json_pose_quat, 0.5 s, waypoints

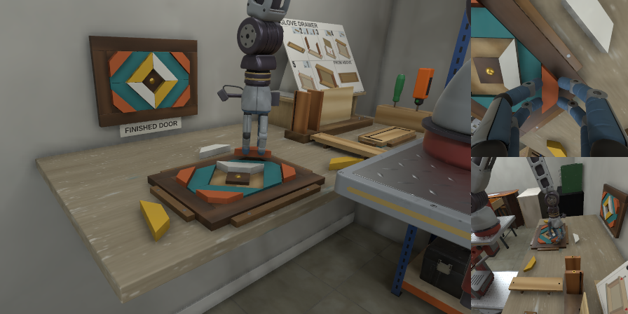R 679 18 50, 1 0 -100, 74 -67 1, 22, tips 18 -17 146, 18 21 147, -18 19 146, -18 -19 146. Camera 158 526 287, 71 -62 -34, -64 -76 4
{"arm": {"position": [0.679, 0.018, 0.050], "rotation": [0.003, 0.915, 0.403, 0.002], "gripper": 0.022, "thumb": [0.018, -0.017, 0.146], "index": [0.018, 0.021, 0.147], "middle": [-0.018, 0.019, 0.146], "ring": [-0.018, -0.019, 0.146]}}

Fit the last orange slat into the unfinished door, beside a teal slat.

{"arm": {"position": [0.675, 0.021, 0.040], "rotation": [0.006, 0.913, 0.408, 0.002], "gripper": 0.008, "thumb": [0.018, -0.007, 0.142], "index": [0.018, 0.005, 0.141], "middle": [-0.018, 0.005, 0.141], "ring": [-0.018, -0.006, 0.141]}}
